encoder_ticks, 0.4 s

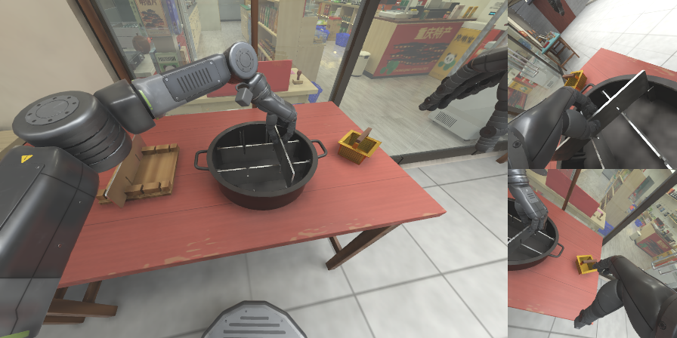R joints 138 72 -81 114 -87 98 -138, 430 -329 281, 0 0 -100, 100 0 0, 96, tips 15 -12 123, 21 106 124, 4 106 125, -13 107 122, -28 104 102. L joints 111 10 -90 61 124 -67 -44, 578 -72 126, 0 -3 -100, 2 100 -3, 0, tips 15 -38 124, 24 -54 125, 7 -51 125, -10 -43 56, -22 -42 51. Torso joints 159. Base. Camera 181 -1 435, 67 1 -74, 1 -100 0
3623,2865,1122,3343,1063,3162,480,96,15,-12,123,21,106,124,4,106,125,-13,107,122,-28,104,102,3315,2164,1023,2741,3456,1290,1543,0,15,-38,124,24,-54,125,7,-51,125,-10,-43,56,-22,-42,51,159,0,0,2048

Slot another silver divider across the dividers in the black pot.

3623,2865,1122,3342,1063,3162,479,96,15,-12,123,21,106,124,4,106,125,-13,107,122,-28,104,102,3312,2165,1022,2742,3454,1293,1542,0,16,-64,112,22,-45,121,5,-36,115,-10,-43,57,-21,-42,51,159,0,0,2048
